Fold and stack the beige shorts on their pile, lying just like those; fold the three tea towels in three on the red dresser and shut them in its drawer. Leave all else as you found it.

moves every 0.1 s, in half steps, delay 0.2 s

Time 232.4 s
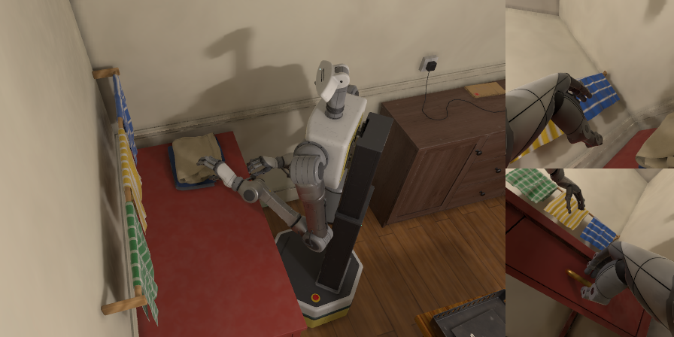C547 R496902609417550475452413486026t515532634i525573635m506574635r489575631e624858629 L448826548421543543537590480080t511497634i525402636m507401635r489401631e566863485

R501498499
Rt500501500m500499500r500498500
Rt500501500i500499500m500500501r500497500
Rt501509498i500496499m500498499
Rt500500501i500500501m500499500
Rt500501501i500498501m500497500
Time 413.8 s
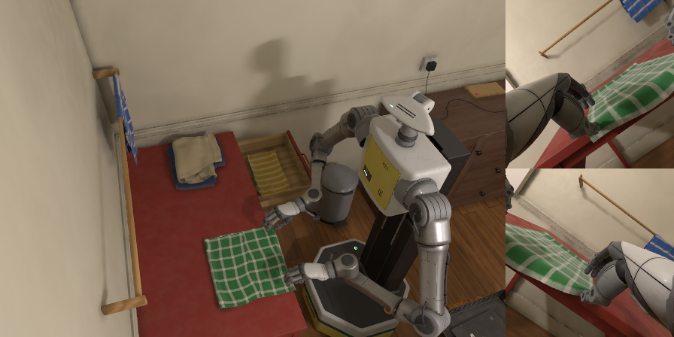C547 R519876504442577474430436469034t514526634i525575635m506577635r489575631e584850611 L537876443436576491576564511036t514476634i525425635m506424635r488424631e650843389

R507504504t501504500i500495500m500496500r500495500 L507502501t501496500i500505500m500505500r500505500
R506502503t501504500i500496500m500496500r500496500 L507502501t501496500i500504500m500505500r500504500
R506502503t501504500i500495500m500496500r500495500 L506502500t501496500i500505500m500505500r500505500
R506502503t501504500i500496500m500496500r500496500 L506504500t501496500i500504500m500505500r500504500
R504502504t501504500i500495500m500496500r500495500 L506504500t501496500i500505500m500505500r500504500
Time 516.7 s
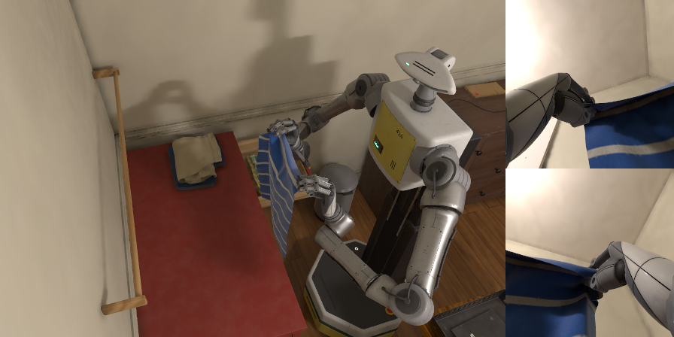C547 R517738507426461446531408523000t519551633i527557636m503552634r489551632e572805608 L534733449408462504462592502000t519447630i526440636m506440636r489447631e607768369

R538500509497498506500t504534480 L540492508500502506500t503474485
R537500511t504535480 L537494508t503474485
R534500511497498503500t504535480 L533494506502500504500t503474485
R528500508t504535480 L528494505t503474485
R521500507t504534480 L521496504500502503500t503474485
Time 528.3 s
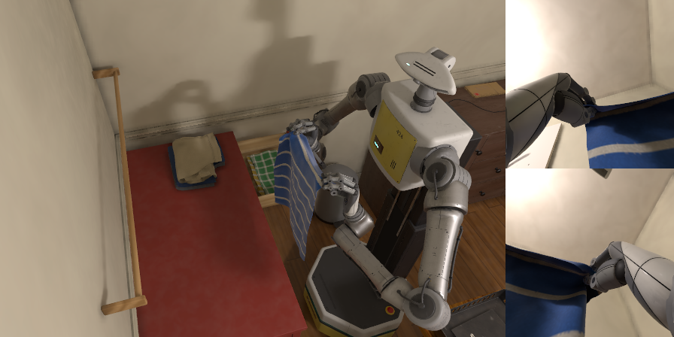C547 R533738509424458451536409523000t519553632i528560637m508554635r489551632e583811607 L551730448409458506458591503000t519447630i527440636m506440636r489447631e616767365

R508498489501504499500t504531481 L506498494t503474485
R505498491t504531481 Lt503474485
R504498496500502500500t504531481 L503498500t503474485
Rt504531481 Lt503474485
Rt504531481 Lt503474485
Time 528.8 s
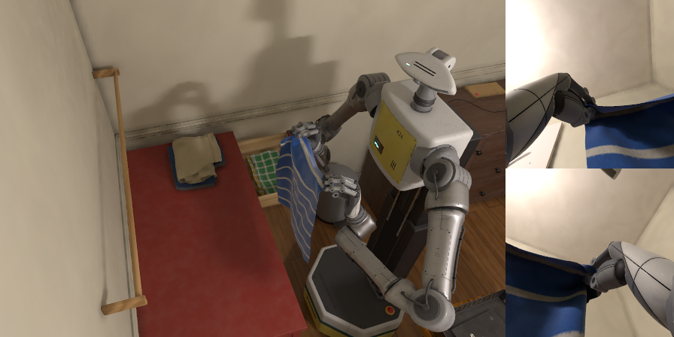C547 R534738505421459454535409521000t519554632i528560637m508554635r489551632e585814601 L551730446409459506459591503000t519447630i527440636m506440636r489447631e618765364

R503500503t504531481 Lt503474485
Rt504531481 L504498501499500499500t503474485
Rt504531481 Lt503474485
Rt504531481 L503500503500500500500t503474485
Rt504531481 Lt503474485
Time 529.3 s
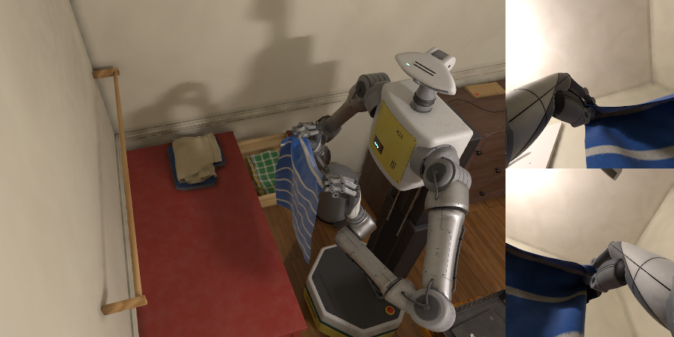C547 R534738505421459454535409521000t519554632i528560637m508554635r489551632e585814601 L551730446409459506459591503000t519447630i527440636m506440636r489447631e618765363

Rt504531481 Lt503474485
Rt504531481 Lt503474485
Rt504531481 Lt503474485
R502500504t504531481 L501498501t503474485
Rt504531481 Lt503474485
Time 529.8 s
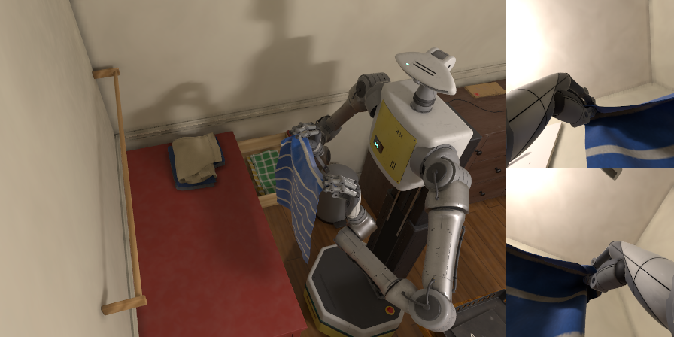C547 R534738505421459454535409521000t519554632i528560637m508554635r489551632e585814601 L551731446409459506460591503000t519447630i527440636m506440636r489447631e618765364

Rt504531481 Lt503474485
Rt504531481 Lt503474485
R503498503t504531481 Lt503474485
Rt504531481 Lt503474485
Rt504531481 L503500503t503474485
R503506503t504531481e501508499 L503506503t503474485
R503516503t504531481e500518497 L501516501t503474485e499518501
R501528501t504531481e499532499 L501528501t503474485e497530500
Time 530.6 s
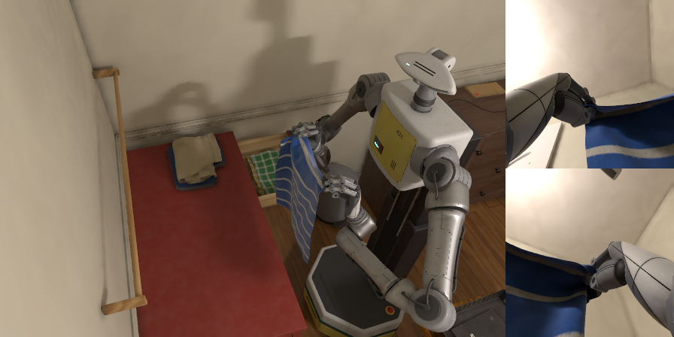C547 R534738505421459454535409521000t519554632i528560637m508554635r489551632e585814601 L551731446409459506460591503000t519447630i527440636m506440636r489447631e618765364

R501540501t504531481e499540499 L501540501t503474485e499540501
R501550501t504531481e500542503 L501550501t503474485e501548501
R501550501t504531481e500540503 L503550503t503474485e501546501
R501542501t504531481e500540500 L503542503t503474485e499542501
R503540503t504531481e499540499 L503538503t503474485e499540501
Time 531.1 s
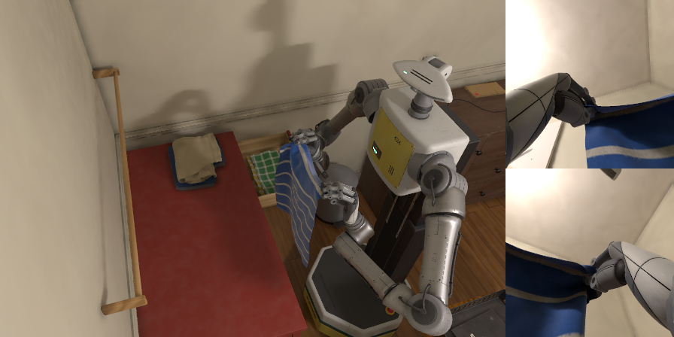C547 R534748505421459454535409521000t519554632i528560637m508554635r489551632e586822602 L551740446409459506460591503000t519447630i527440636m506440636r489447631e618774364

R503540503t504531481e499542499 L501538501t503474485e500540500
R501540501t504531481e499542499 L501540501t503474485e500542500
R501536501t504531481e497542497 L503538503t503474485e497540500
R501536501t504531481e497542497 L503536503t503474485e497540500
R503540503t504531481e499542499 L501540501t503474485e500542500
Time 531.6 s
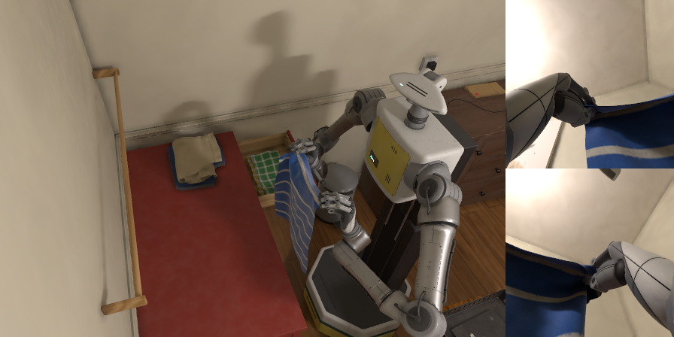C547 R534760505421459454535409521000t519554632i528560637m508554635r489551632e586833602 L551752446409459506460591503000t519447630i527440636m506440636r489447631e618785364

R503540503t504531481e499542499 L501540501t503474485e500542500
R503542500t504531481e499542499 L503540503t503474485e500542500
R503538500t504531481e498542496 L503536503t503474485e499540499
R501538501t504531481e500542497 L501538501t503474485e499540499
R501534501t504531481e497542497 L501534501t503474485e499538499
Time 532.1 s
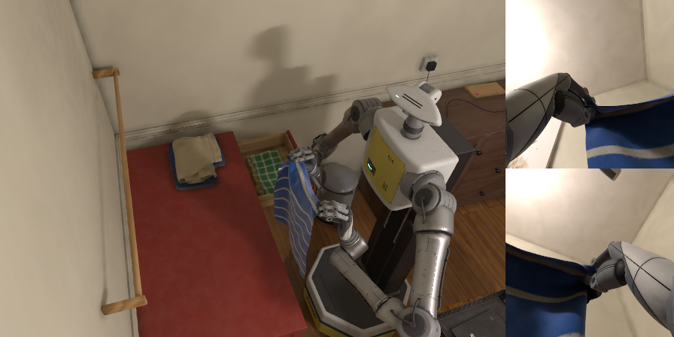C547 R534771505421459454535409521000t519554632i528560637m508554635r489551632e586844602 L551763446409459506460591503000t519447630i527440636m506440636r489447631e618797364

R503526503t504531481e497540494 L501526501t503474485e497532497
R503512503t504531481e497526494 Lt503474485e497518497
Rt504531481 L504502501t503474485
Rt504531481 Lt503474485
Rt504531481 L503500503t503474485
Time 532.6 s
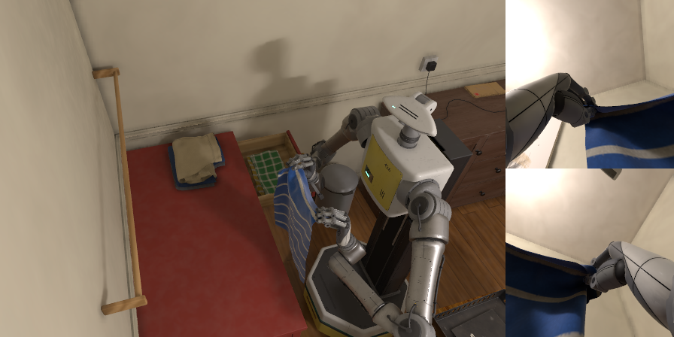C547 R534779505421459454535409521000t519554632i528560637m508554635r489551632e585855601 L551771446409460506460591503000t519447630i527440636m506440636r489447631e618805364

Rt504531481 Lt503474485
Rt504531481 Lt503474485
Rt504531481 Lt503474485
Rt504531481 Lt503474485
Rt504531481 Lt503474485
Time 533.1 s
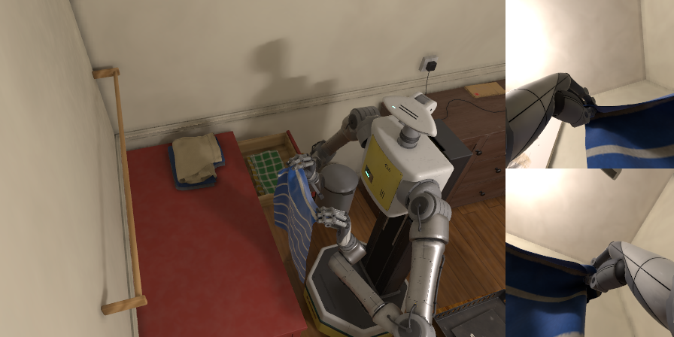C547 R534778505421459454535409521000t519554632i528560637m508554635r489551632e585854601 L551771446409459506460591503000t519447630i527440636m506440636r489447631e618805364

Rt504531481 Lt503474485
Rt504531481 Lt503474485
Rt504531481 Lt503474485
Rt504531481 Lt503474485
Rt504531481 Lt503474485
Rt504531481 Lt503474485
Rt504531481 Lt503474485
Rt504531481 Lt503474485
R499498501t504531481 L501498501t503474485
R496498502t504531481 L497498500t503474485
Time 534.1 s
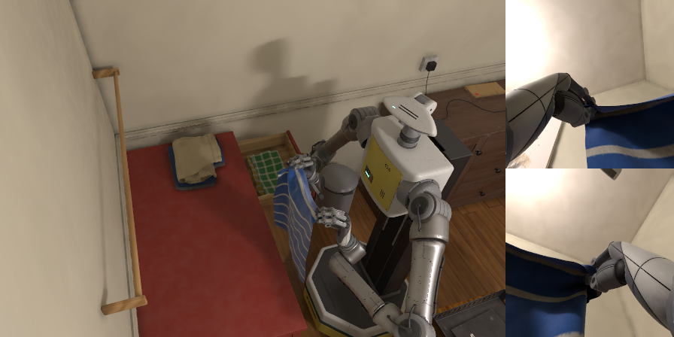C547 R534779505421459454535409521000t519554632i528560637m508554635r489551632e585854601 L551771446409459506460591503000t519447630i527440636m506440636r489447631e618805364

R490498499t504531481 L490500499t503474485
R484500496501500499500t504531481 L483500498500500497500t503474485
R476500493503500497500t504531481 L476498493t503474485
R467500494501500496500t504531481 L470498491500500497500t503474485
R463500492501498496500t504531481 L463500489500500494500t503474485
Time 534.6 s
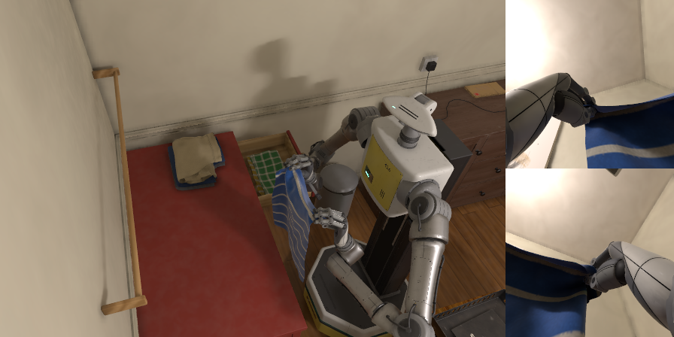C547 R531779504421460453534408520000t519554632i528560637m508554635r489551632e583854600 L548771445408461506461592503000t519447630i527440636m506440636r489447631e617805364

R459502491501498496500t504531481 L457500490t503474485
R456500491503500494500t504531481 L456502488500500494500t503474485e483486500
R455502490505500491500t504531481 L457504490500498489500t503474485
R459506488508500489500t504531481e491502483 L459506488498498484500t503474485
R459510488508500486500t504531481e500506483 L459510488500498483500t503474485
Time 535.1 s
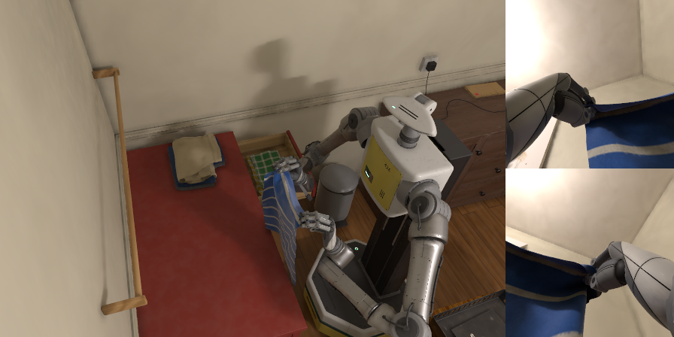C547 R519779501420465452530406518000t519554632i528560637m508554635r489551632e577853598 L536772442407465507465594502000t519447630i527440636m506440636r489447631e614802364

R459514491508500483500t504531481 L459512488498498482500t503474485
R459518491510502484500t504531481 L460516490500498480500t503474485
R462520491510502484500t504531481 L462520491500498480500t503474485
R464522491510502484500t504531481 L464522491500496483500t503474485
R467524491508504483500t504531481 L467524491500496483500t503474485
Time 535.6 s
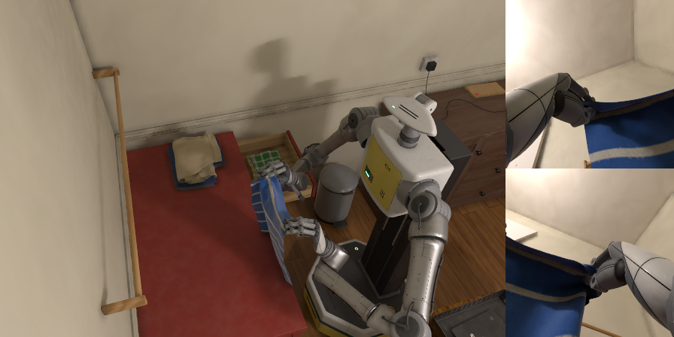C547 R507784498416480449517402510000t519554632i528560637m508554635r489551632e575853594 L524776438402480505481598501000t519447630i527440636m506440636r489447631e613799363

R469528492508504483500t504531481 L470528494498496482500t503474485e493498502
R472532492508504486500t504531481 L470532494498496482500t503474485e493498502
R473534493508504486500t504531481 L470534494500496483500t503475485e493502502
R472536495510504484500t504531481 L472534495501496482500t503475485
R470536494508504483500t504531481 L473534493501496482500t503475485
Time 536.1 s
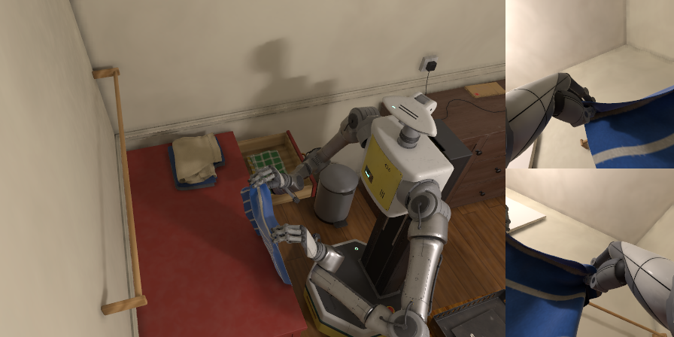C547 R498792495413496451504400502000t519554632i528560637m508554635r489551632e577856589 L515785436400496502496600500000t519446630i528440636m506440636r489447631e612799363

R472534492507504484500t504531481 L472534492500496483500t503475485
R472532492507504484500t504531481 L472532492500496483500t503475485
R469532492507506484500t504531481 L470532494500498483500t503475485
R470532491507506484500t504531481e510510455 L469532495500498483500t503475485
R470532491507506487500t504531481e498502470 L469532492500496483500t503475485
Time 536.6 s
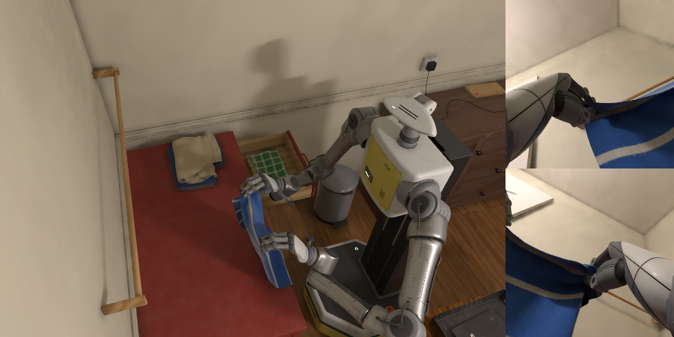C547 R489803492412512454489401495000t519554632i528560637m508554635r489551632e582860580 L506795433401512499512599501000t519446630i528440636m506440636r489447631e610801364

R469532492507506487500t504531481e487496482 L469530492501496484500t503475485
R469532492507506484500t504531481e483496483 L469530495501496484500t503475485
R469532492507506484500t504531481e478496485 L469530495500496483500t503475485
R469532492507508484500t504531481e474492489 L470532494500496483500t503475485
R470530491507508484500t504531481e469488495 L470530491501496484500t503475485
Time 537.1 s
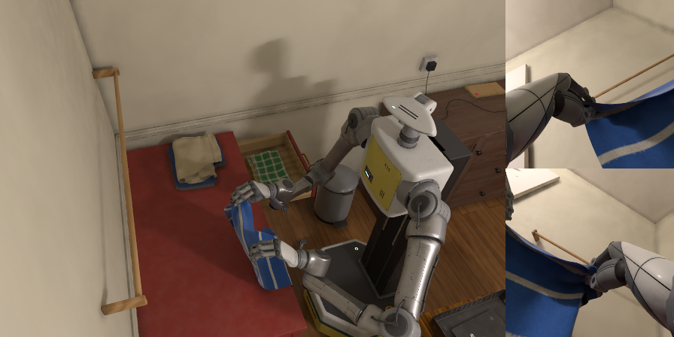C547 R480812489413527459475404489000t519554632i528560637m508554635r489551632e581860573 L497805431404527496527596502000t519446630i528440636m506440636r489447631e607802366

R469532492507506484500t504531481e466486498 L469530492501496484500t503475485
R469532492507506484500t504531481e467488494 L469530495500496483500t502475485
R469532492507506484500t504531481 L469532495500496483500t502475485
R469532492505506486500t504531481 L469532492501496484500t502475486e478496509
R470530491505506486500t504531481 L469530492501496484500t502475486
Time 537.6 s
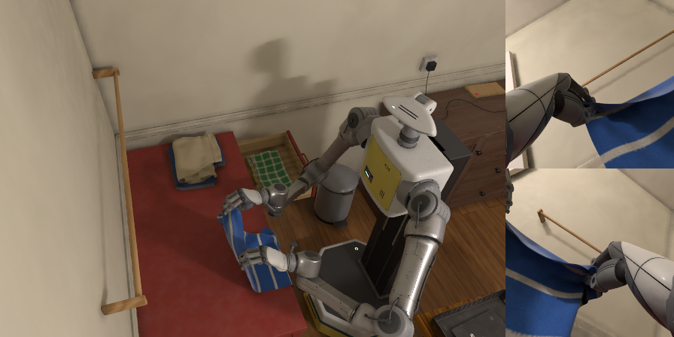C547 R471822487415541466461409485000t519554632i528560637m508554635r489551632e574858571 L488814428409541493541591503000t519446630i528440636m506440636r489447631e603803368

R470532491505506486500t504531481 L469530492501498484500t502475486
R469532492504506487500t504531481 L470532494501498484500t502475485
R469532492504506487500t504531481 L469532492501496487500t502475485
R470530491504506487500t504531481e471484484 L469530495501496487500t502475485
R470530491504508487500t504531481e459478494 L470530494500496486500t502475486
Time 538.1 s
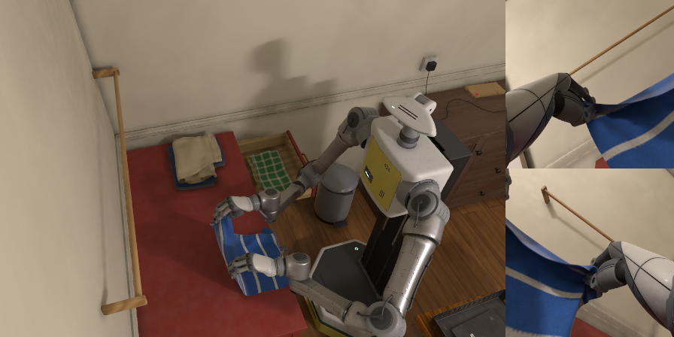C547 R462832484420553473450415483000t519553632i528560637m508554635r489551632e569856566 L479824425416554492553584506000t520445630i528439636m506440636r489447631e598803371

R470532494504508487500t504531481e457478495 L470530494501498487500t502475486
R470530494504506487500t504531481e469482487 L470528494501498487500t502475486
R474524495503504489500t504531481 L476522493501496487500t502475485
R483518495501504490500t504531481 L482518496501496490500t502475485i493524489
R489512497501502493500t504531481 L487514499t502475485m500514494r500501500
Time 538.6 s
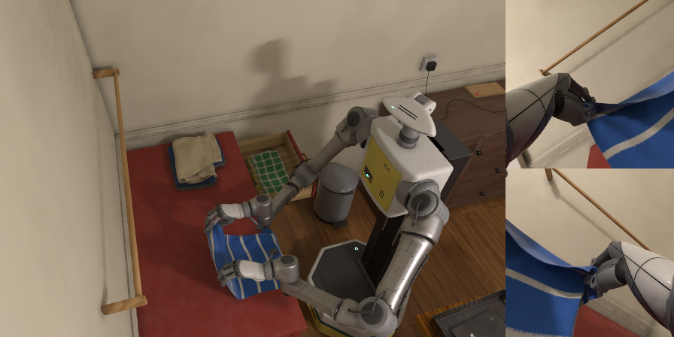C547 R453841482425563479439422484000t519553632i528560637m508554635r489551632e560851563 L470833423423563490563577508000t520445630i528439636m506439636r489447631e592804375

R491508497501502496500t504532481 L493508499500500497500t502475485
R494504500t504532481 L497504500500500497500t502476485i494526488
R499500501501500499500t504532481 Lt503475485
Rt504532481 Lt503475485
Rt504532481 L503498503t503475485
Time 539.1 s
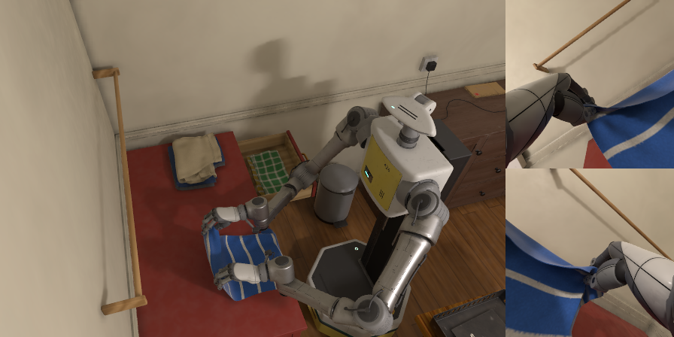C547 R450845481428567482435425484000t519553632i528560637m508554635r489551632e558850560 L467837422426567490566574510000t520445630i526438637m506441636r489448631e590804377

Rt504532481 Lt503475485
Rt504532481 Lt503474485
Rt504532481 Lt503474485
Rt504532481 Lt503474485
Rt504532481 Lt503474485m499513493
Rt504532481 Lt503474484
Rt504532481 Lt503474484
Rt504532481 Lt503474484
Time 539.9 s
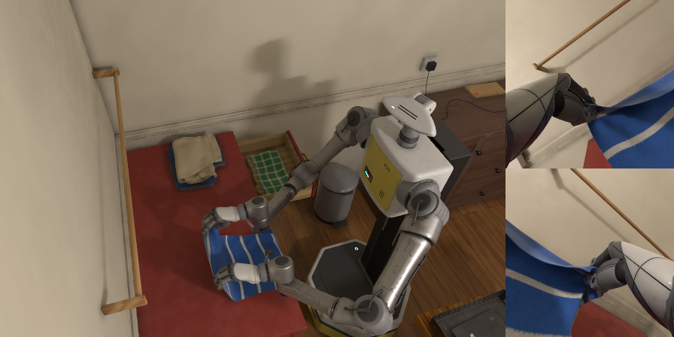C547 R451845481428567482435426483000t519553632i528560637m508554635r489551632e558850560 L467837422426567489566574510000t520445631i527438637m506441636r489448631e590804377

Rt504532481 Lt503474485
Rt504532481 Lt503474485
R503498503t504532481 L503498503t503474485
R507498504t504532481 L509498503t503474484e497496500
R516498507t504532481 L517500505t503474484e501496496
R523500508500498500500t504532481 L524500509t503474484
R530500509t504532481 L533502512t503474484
R536502512499496499500t504532481 L541504512t503474485
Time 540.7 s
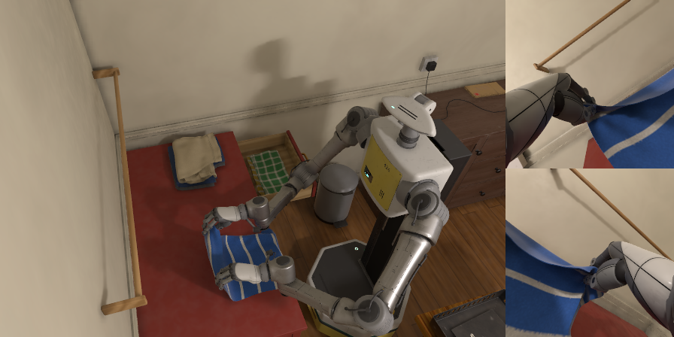C547 R452845481428567482435426483000t519553632i528560637m508554635r489551632e559850561 L469837422426567489566574510000t520445631i527439637m505441636r489448631e590804376

R541502515t504532481 L547508515t503474485
R546506516500496500500t504532481 L551510516t503474484e520506491
R548506516500494500500t504532481 L554512516t503474484
R547506515500494500500t504532481e525510532 L553512517t503474484
R547508515499496501500t504531481e527510529 L553516517t503474484
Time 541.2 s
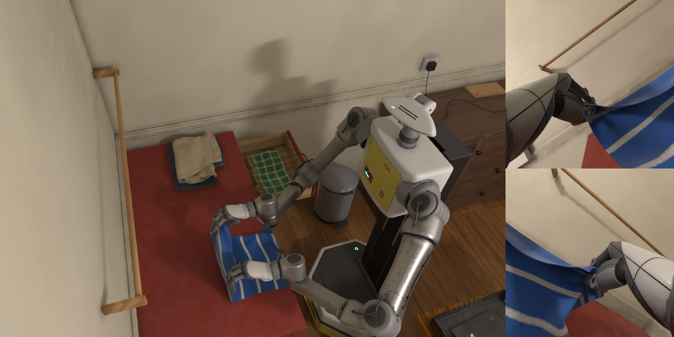C547 R462846484429567479436426481000t519553632i528560637m508554635r489551632e566854566 L480839426426567490566574510000t520445631i527438637m505441636r489448631e596806374

R546510516499496501500t504532481 L553516517t503474485
R546512516t504532481 L553518517t503474484
R547514515499496501500t504532481 L551518516499500501500t503474484e523518497
R546516513t504531482 L551520516t503474484e521516498
R546518513500496503500t504531482 L551524516500500503500t503474484e523520500
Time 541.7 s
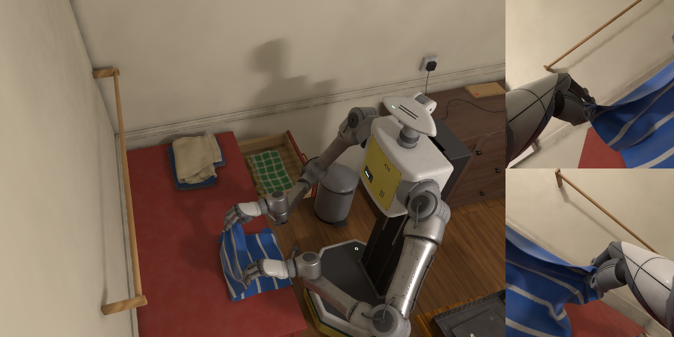C547 R474848488429566476437425479000t519554632i528560637m507554635r489551632e575858574 L494844430426567490566574510000t520445631i527439637m505441636r489448631e603810372

R544518515t504531482 L551524516t503474484e524522501
R544520515500496500500t504530482 L551526516t503474484e524522504
R544520515499496501500t504530482 L548526516499500501500t503474484e524522504
R544522515t504530482 L548528516t503474484e523522505
R541524515499498501500t504530482 L548528516t503474484e523522505
